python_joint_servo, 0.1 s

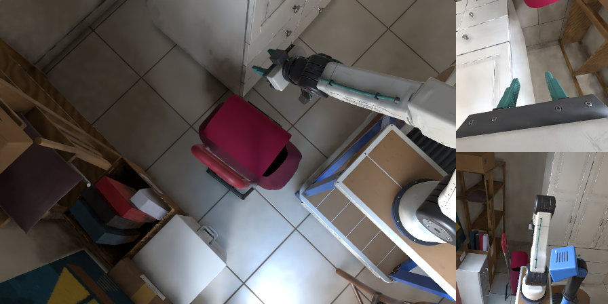R joints 87 13 126 -20 0 20, 266 -624 960, 4 -65 -76, 100 4 1, 52. Camera 639 -394 2151, -11 -11 -99, -70 71 0
arm.servo_j([1.520, 0.230, 2.207, -0.343, -0.008, 0.354])
arm.gripper.move(0.052)

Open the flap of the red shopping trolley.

arm.servo_j([1.562, 0.303, 2.226, -0.412, -0.101, 0.121])
